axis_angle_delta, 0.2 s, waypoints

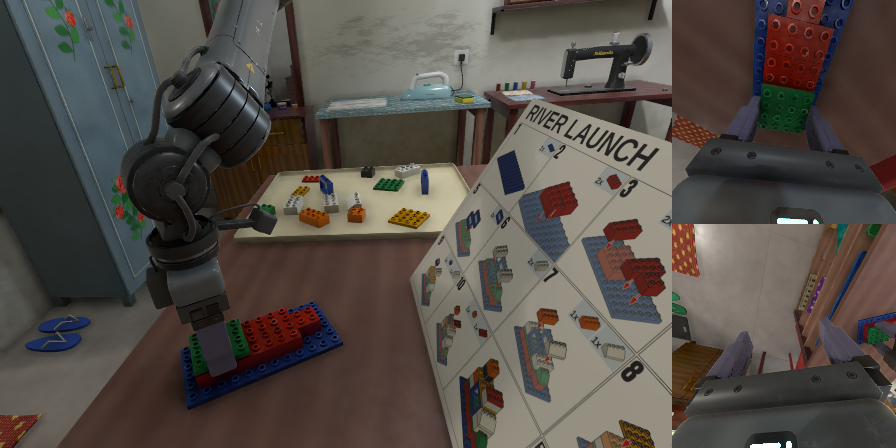R 281 -145 213, 0 0 -100, 0 100 0, 94. L 435 128 38, 0 0 -100, 100 8 0, 63. Base. Camera 809 172 351, -85 28 -45, 35 93 -9

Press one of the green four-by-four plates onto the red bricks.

right position: -0.1 -0.1 0.1; rotation: -0.85 0.53 0.01 0.1
left position: -0.6 0.0 -1.6; rotation: -0.47 0.82 0.33 0.1; gripper: 5.1
base: 0.0 0.0 0.0
